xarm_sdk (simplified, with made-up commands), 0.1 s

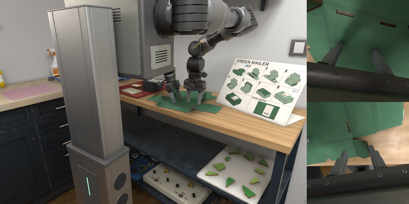R 475 -109 63, 10 5 -99, 1 -100 -5, 50. L 565 47 17, 0 -34 -94, 100 0 0, 72. Base. Camera -509 -541 429, 77 55 -33, 58 -82 -3
right.set_servo_cartesian([474.9, -109.1, 63.2, -177.2, -5.7, 0.2])
right.set_gripper_position(385)
left.set_servo_cartesian([564.8, 46.9, 17.3, 179.9, 19.7, 90.1])
left.set_gripper_position(558)
base.move(0.0, 0.0, 0.0)

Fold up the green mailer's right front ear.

right.set_servo_cartesian([477.7, -71.6, 63.0, -174.9, -6.0, -0.1])
right.set_gripper_position(356)
left.set_servo_cartesian([563.9, 46.7, 7.2, 180.2, 19.8, 89.9])
left.set_gripper_position(566)
